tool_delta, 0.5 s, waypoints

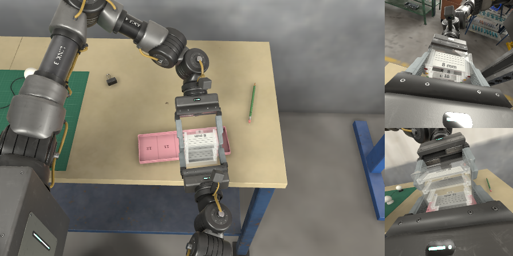R 25 860 521, -13 0 99, 99 0 13, 90. L 26 825 514, 11 42 -90, -99 0 -12, 90. Camera 1009, 0 83 56, 100 0 0

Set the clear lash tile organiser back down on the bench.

R500500500500500500520 L498500496500500500490
